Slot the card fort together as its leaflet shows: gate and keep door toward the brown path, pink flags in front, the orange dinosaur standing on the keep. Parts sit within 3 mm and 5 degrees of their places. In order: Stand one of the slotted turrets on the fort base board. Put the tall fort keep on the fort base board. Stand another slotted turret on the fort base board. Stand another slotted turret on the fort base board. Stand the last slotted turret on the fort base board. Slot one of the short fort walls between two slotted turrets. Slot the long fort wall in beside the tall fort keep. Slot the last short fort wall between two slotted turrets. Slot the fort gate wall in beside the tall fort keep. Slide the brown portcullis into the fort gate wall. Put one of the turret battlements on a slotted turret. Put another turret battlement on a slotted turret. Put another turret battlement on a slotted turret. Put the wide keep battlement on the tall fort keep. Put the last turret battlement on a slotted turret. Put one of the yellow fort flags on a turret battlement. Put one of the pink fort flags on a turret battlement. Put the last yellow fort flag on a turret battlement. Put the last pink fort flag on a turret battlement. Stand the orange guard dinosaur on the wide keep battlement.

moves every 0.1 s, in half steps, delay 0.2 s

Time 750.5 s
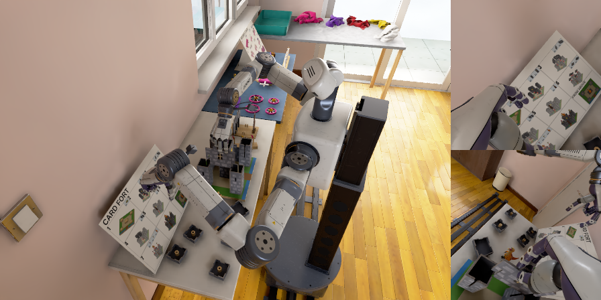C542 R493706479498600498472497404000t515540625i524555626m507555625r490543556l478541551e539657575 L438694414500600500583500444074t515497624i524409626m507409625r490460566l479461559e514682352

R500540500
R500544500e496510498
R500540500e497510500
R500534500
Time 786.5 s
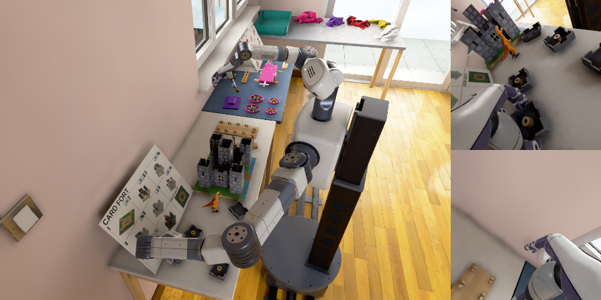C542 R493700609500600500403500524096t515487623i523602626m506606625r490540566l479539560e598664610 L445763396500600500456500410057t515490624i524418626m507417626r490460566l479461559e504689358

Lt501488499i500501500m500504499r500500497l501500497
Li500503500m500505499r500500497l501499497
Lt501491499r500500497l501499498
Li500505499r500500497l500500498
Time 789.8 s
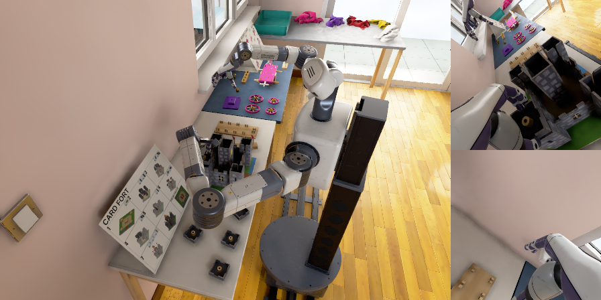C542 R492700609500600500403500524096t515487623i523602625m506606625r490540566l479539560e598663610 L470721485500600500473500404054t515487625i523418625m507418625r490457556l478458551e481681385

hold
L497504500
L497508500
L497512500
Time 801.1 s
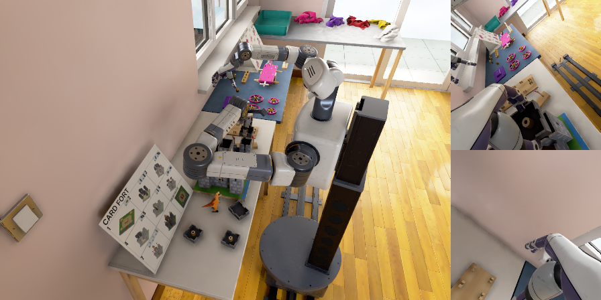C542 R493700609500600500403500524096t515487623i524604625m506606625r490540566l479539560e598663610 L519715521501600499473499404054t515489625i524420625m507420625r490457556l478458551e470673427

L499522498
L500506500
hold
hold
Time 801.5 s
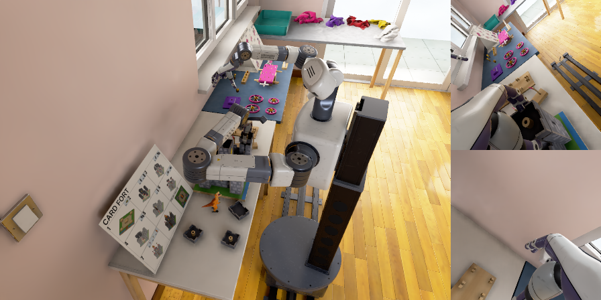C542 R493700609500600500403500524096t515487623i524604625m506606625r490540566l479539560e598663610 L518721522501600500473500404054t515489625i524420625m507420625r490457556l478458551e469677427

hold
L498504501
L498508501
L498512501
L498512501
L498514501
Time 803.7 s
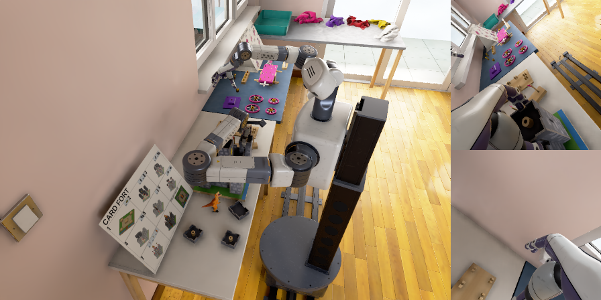C542 R493700609500600500403500524096t515487623i524604625m506606625r490540566l479539560e598663610 L518726522501600500473500404071t515497625i524411626m507411625r490459558l478459553e469680427

Lr500500503l501502503
Lr500500502
Lr500500502
Lr500500502l500500502
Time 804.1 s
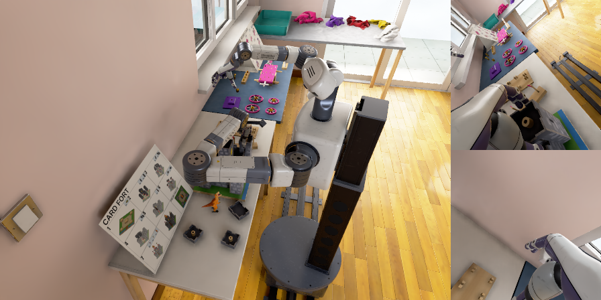C542 R493700609500600500403500524096t515487623i524604625m506606625r490540566l479539560e598663610 L518726522501600500473500404071t515496625i524410626m507410625r490460564l479462557e469680427

Lr500500502
Lr500500502
Ll500499501
L500496500
L500478500
L500456500
L498430494e504456492
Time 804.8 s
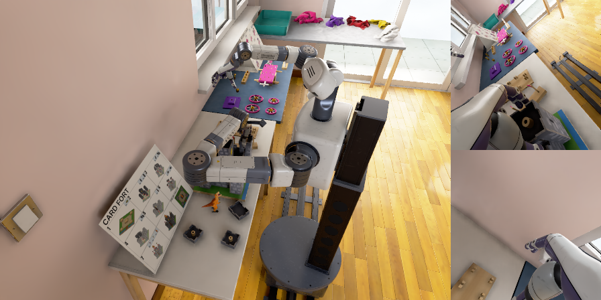C542 R492700609500600500403500524096t515487623i524604625m506606625r490540566l479539560e598663610 L518724522501600500473500404071t515496625i524410626m507410625r490460566l479461560e469679427

L496418480t500501500i500498500m500499500
L487434448500502500500
L480464415500506500500
L470496391500506500500
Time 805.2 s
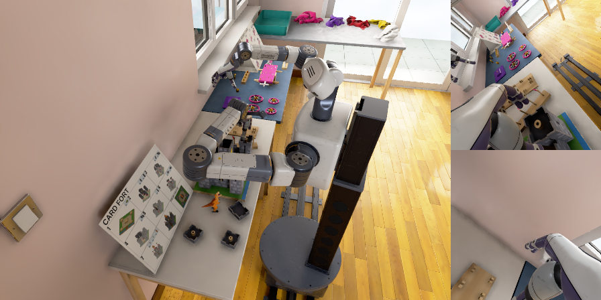C542 R493700609500600500403500524096t515487623i524604625m506606625r490540566l479539560e598663610 L517711518500600500473500404073t515497625i524409626m507409625r490460566l479461560e470672422

L470514384500506500500
L471524383499506498500e540532361
L473526381497506500500e554528362
L471526380497506500500e569526362
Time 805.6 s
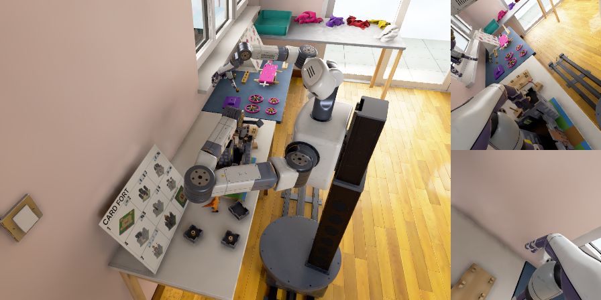C542 R492700609500600500403500524096t515487623i524604625m506606625r490540566l479539560e598663610 L511711496500600501469501405073t515497625i524409626m507409625r490460566l479461560e475677397

L470526381498508501500e582526365
L470526381499508498500
L473524381499506498500
L477524380499506498500
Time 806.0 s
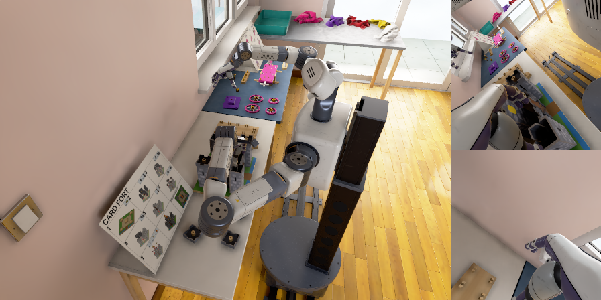C542 R492700609500600500403500524096t515487623i524604625m506606625r490540566l479539560e598663610 L506716473500600500465500406073t515497625i524409626m507409625r490460566l479461560e491682371

L480524381498506501500
L483524378498506501500
L484524380498506501500
L484524380499508498500e618494450
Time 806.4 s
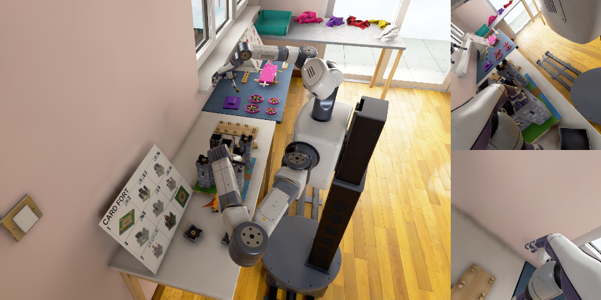C542 R493700609500600500403500524096t515487623i524604625m506606625r490540566l479539560e598663610 L502721449500600501461500408073t515497625i524409626m507409625r490460566l479461560e515683351

L483526378499508498500e608500463
L484528382e596500476
L485536387498506501500
L488554405
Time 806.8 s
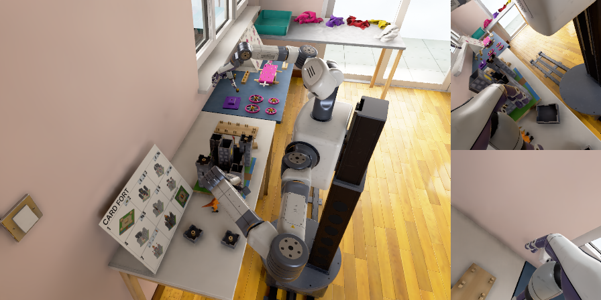C542 R493700609500600500403500524096t515487623i524604625m506606625r490540566l479539560e598663610 L499726426500600501457501410073t515497625i524409626m507409625r490460566l479461560e538682344

L490574430497504500500
L494588463497502500500
L497592484
L499580496
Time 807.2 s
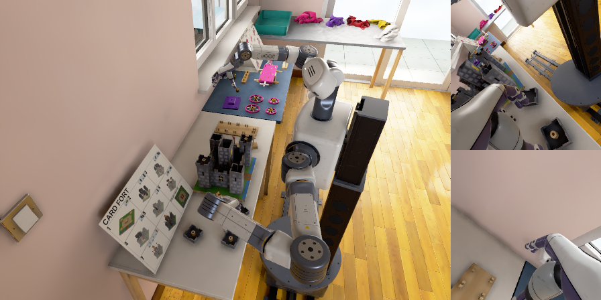C542 R493700609500600500403500524096t515487623i524604625m506606625r490540566l479539560e598663610 L497739411500600501455501411073t515497625i524409626m507409625r490460566l479461560e546680342

L500558500
L501530502
hold
L500500500
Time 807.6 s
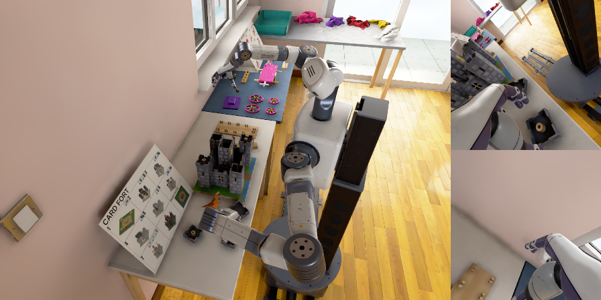C542 R493700609500600500403500524096t515487623i524604625m506606625r490540566l479539560e598663610 L497751411500600500455500411073t515497625i524409626m507409625r490460566l479461560e543680343

hold
hold
hold
L499514498
L499530498
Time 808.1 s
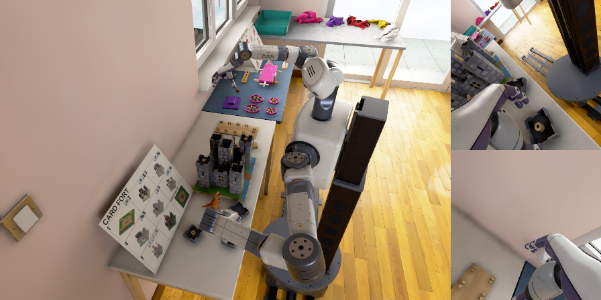C542 R492700609500600500403500524096t515487623i524604625m506606625r490540566l479539560e598663610 L497751411500600500455500411073t515497625i524409626m507409625r490460566l479461560e544680343

L499542498e484508503
L499544498t500496500i500504500m500505500
L499538498
L500530500t500496500i500504500m500505500
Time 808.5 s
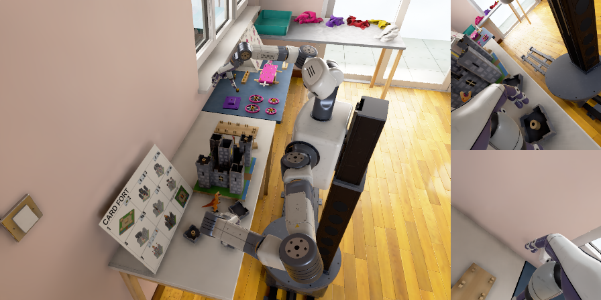C542 R493700609500600500403500524096t515487623i524604625m506606625r490540566l479539560e598663610 L497758410500600500455500411071t515496625i524410626m507410625r490460566l479461560e541681343

L500520500t499496500i500504500m500505500
L500512500t499496500i500504500m500505500
L500506500t500496500i500504500m500505500
Lt500496500i500504500m500505500
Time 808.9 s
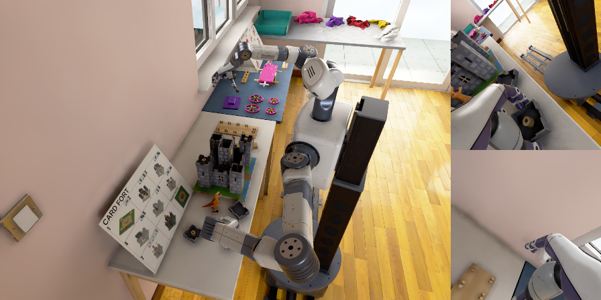C542 R493700609500600500403500524096t515487623i524604625m506606625r490540566l479539560e598663610 L497763410500600500455500411060t515491625i524415626m507417625r490460566l479461560e539681343

Lt500501500i500505500m499500500
Li500505500m500499500
L500502500t500499500i500500499m500501500
Lt501492500i500501500m500504500r500499499l500500499
Lt501489499i500502500m500505499r500500497l501500497
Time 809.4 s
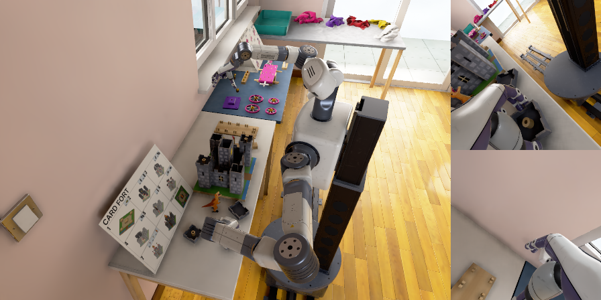C542 R493700609500600500403500524096t515487623i524604625m506606625r490540566l479539560e598663610 L497763410500600500455500411058t515492625i524420626m506418625r490460566l479461560e539681343

hold
Li499505500m500506499r500500497l501499497
Lr500500497
Lr500500497l500500498
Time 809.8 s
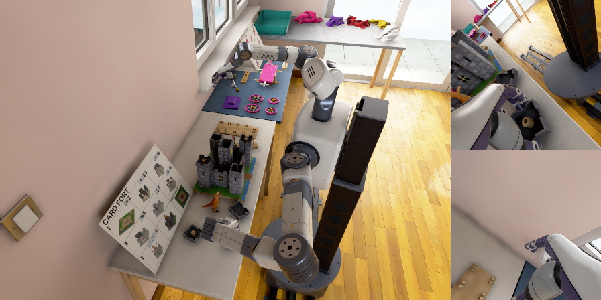C542 R493700609500600500403500524096t515487623i524604625m506606625r490540566l479539560e598663610 L497763410500600500455500411055t515489624i524419625m506419625r490460563l479461557e539681343

L500490500t500491500r500500497l500500498
L500470503
L502448512r500499497l500499498
L501432526500498500500
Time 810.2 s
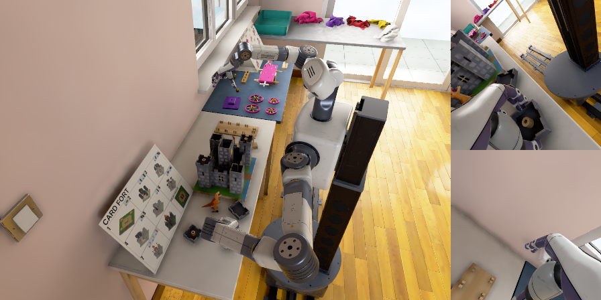C542 R492700609500600500403500524096t515487623i524604625m506606625r490540566l479539560e598663610 L497762410500600500455500411054t515490624i523420626m506420625r490460559l479460554e540680343

L503428547500496500500
L504430570500494500500r499499499l500499498
L507430589500492500500
L506432597500490500500
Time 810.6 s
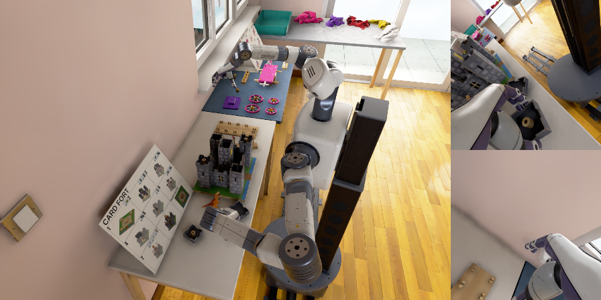C542 R493700609500600500403500524096t515487623i524604625m506606625r490540566l479539560e598663610 L497749417500600500456500410054t515490625i523420626m506420625r490459557l479459552e540680343

L506436597500490500500t499491499i500504499r500498499
L508436599502492499500
L506436597502492499500
L508434599502492499500
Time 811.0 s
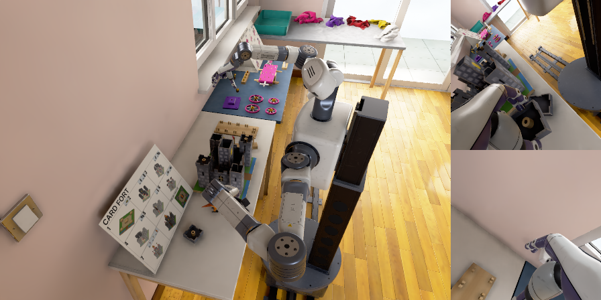C542 R493700609500600500403500524096t515487623i524604625m506606625r490540566l479539560e598663610 L499736435499600499462499408054t515490624i523420625m506420625r490458556l478458551e527682346

L509436597500490500500
L513436599500490500500
L518438598500490500500e401490571
L522438594502492499500t501490500i500503500e404480579
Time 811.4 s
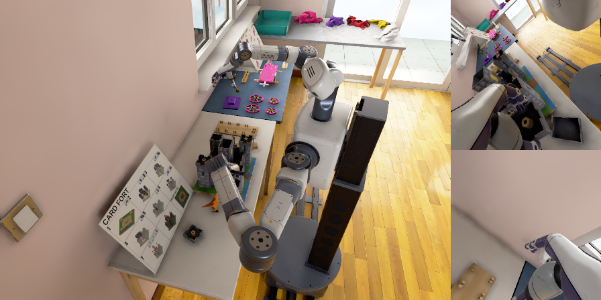C542 R493700609500600500403500524096t515487623i524604625m506606625r490540566l479539560e598663610 L500723454500600499467499405054t514490624i524420625m506420625r490457556l478458551e507683356

L523460583503492500500e423478573
L520500567503494500500e444490558
L515536542500496500500
L508546519
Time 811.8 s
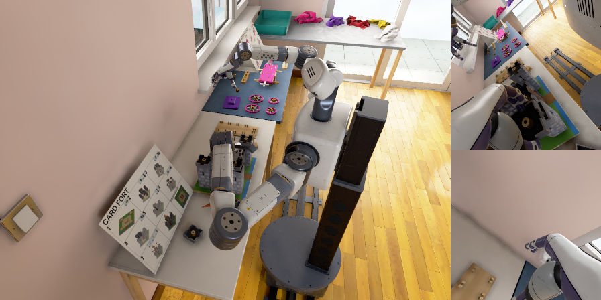C542 R493700609500600500403500524096t515487623i524604625m506606625r490540566l479539560e598663610 L504714472500600500473500404054t514489624i524420625m506420625r490457556l478458551e491680370

L503536503
hold
hold
L500500500
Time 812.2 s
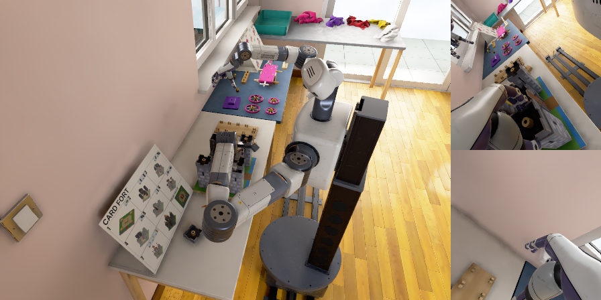C542 R492700609500600500403500524096t515487623i524604625m506606625r490540566l479539560e598663610 L506721476500600499474499404054t515489625i524420625m506420625r490457556l478458551e489682372

hold
hold
L498504501
L500508503500502500500
L500512503
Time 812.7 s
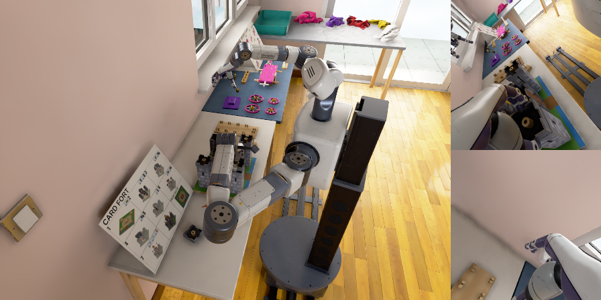C542 R493700609500600500403500524096t515487623i524604625m506606625r490540566l479539560e598663610 L506721476500600499474499404054t515489625i524420625m506420625r490457556l478458551e489682372

L500512503
L498512501
L500512500
L499514498
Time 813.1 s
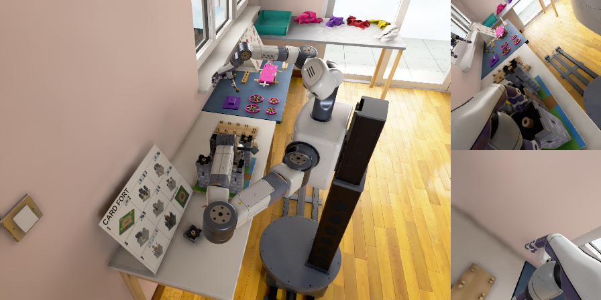C542 R493700609500600500403500524096t515487623i524604625m506606625r490540566l479539560e598663610 L506724476500600499473499404054t515489625i524420625m506420625r490457556l478458551e489683373

L500512497t502491499
L499508498
hold
L500502500
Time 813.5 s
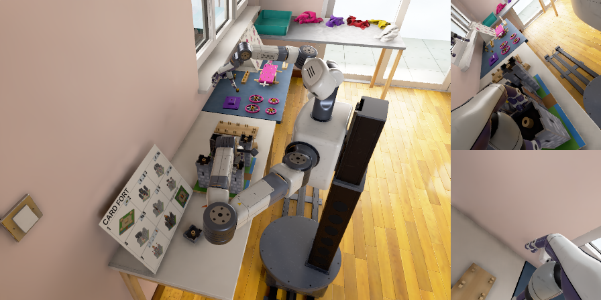C542 R493700609500600500403500524096t515487623i524604625m506606625r490540566l479539560e598663610 L505726476500600499473499404054t515489624i524420625m506420625r490457556l478458551e489683372

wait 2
Lt500495500i500502500m500503500
Lt500500501i500500501m500500501
Lt500502500i500498500m500498500
Lt500504500i500496500m500496500
L500500500t500508499i500491499m500490499r500501502l500501501
Lt500505500i500493500r500503503l500502505
Lt500502500m500495500r500501505l500501504
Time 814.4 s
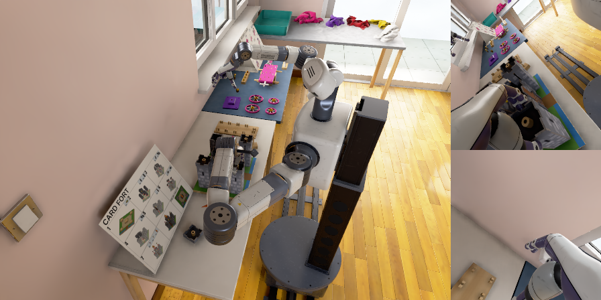C542 R493700609500600500403500524096t515487623i524604625m506606625r490540566l479539560e598663610 L505726476500600499473499404062t515493624i524416626m507417626r490457556l478458551e489684372

Lr500501503l501502504
Lr500500502l501501504
Lr500500502l501501504
Lr500500502
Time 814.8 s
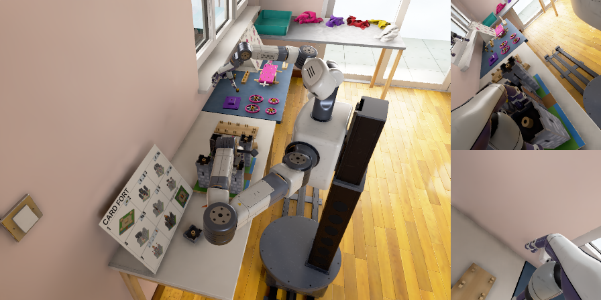C542 R493700609500600500403500524096t515487623i524604625m506606625r490540566l479539560e598663610 L505726476500600499473499404072t515497624i524410625m507410626r490459561l478461556e489683372

Lr500500502
Lr500500502
Lr500500502
Lr500500502
L500496500
L500480500
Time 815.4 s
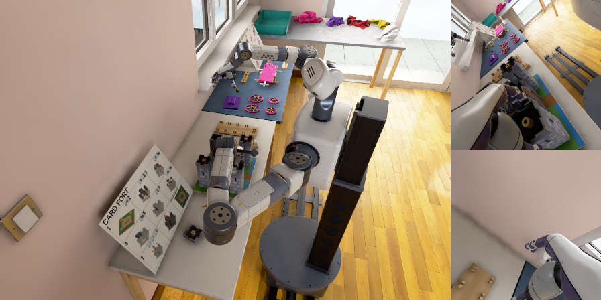C542 R493700609500600500403500524096t515487623i524604625m506606625r490540566l479539560e598663610 L505726476500600499473499404072t515497624i524410625m507410626r490459565l479461559e489683372

L500460500
L500438497500502500500
L502426487500508500500t500501500i500498500m500499500
L503440458500524500500
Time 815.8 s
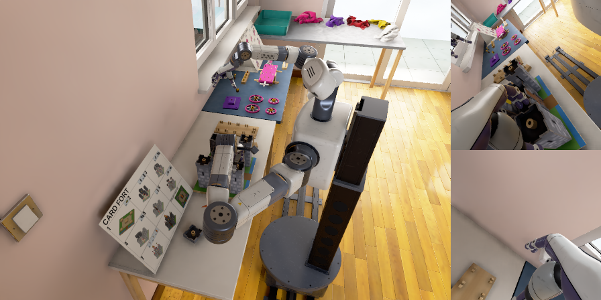C542 R493700609500600500403500524096t515487623i524604625m506606625r490540566l479539560e598663610 L506719476500600500472500404072t515497624i524410625m507410626r490459566l479461559e489681373

L506468427500542500500
L509504406500554500500
L510530397499558498500
L509550400499558498500
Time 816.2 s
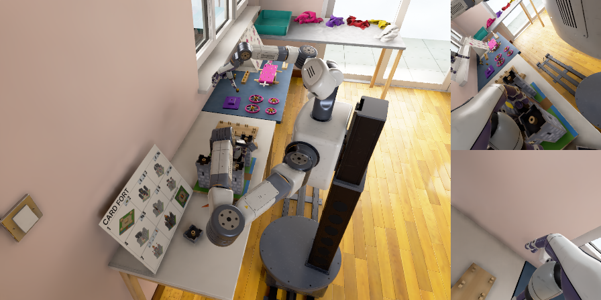C542 R493700609500600500403500524096t515487623i524604625m506606625r490540566l479539560e598663610 L507712464499600500451500413074t515497624i524409625m507409626r490459566l479461559e496681365

L509560408499554498500
L509572430499540498500
L507584452499526498500
L503592476499514498500
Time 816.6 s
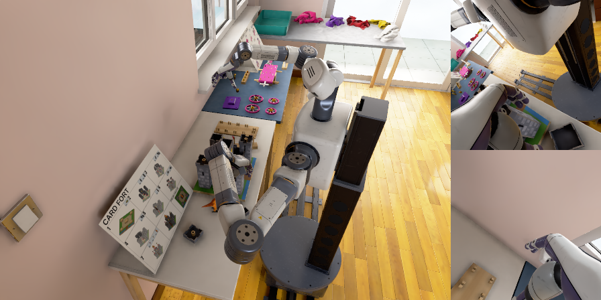C542 R493700609500600500403500524096t515487623i524604625m506606625r490540566l479539560e598663610 L508722447500600501424500435074t515497624i524409625m507409626r490459566l479461559e508683356

L501594492
L499592498
L500586500
L500570500
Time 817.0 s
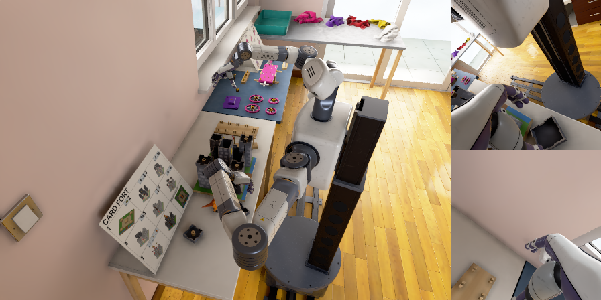C542 R493700609500600500403500524096t515487623i524604625m506606625r490540566l479539560e598663610 L509741444501600500420500440074t515497624i524409625m507409626r490459566l479461559e510685355

L500550500
L500526500
L500510500
hold
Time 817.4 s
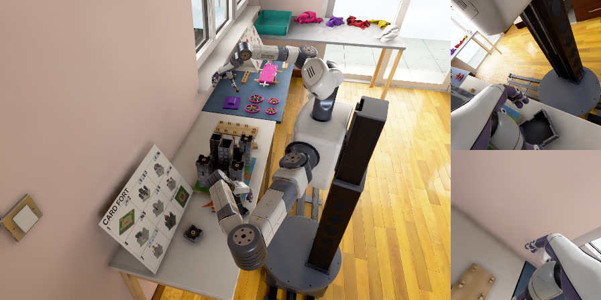C542 R492700609500600500403500524096t515487623i524604625m506606625r490540566l479539560e598663610 L509751444500600500420500439074t515497624i524409625m507409626r490459566l479461559e508687356

hold
L499514498
L499530498
L499542498
L499544498t500495500i500505500m500505500
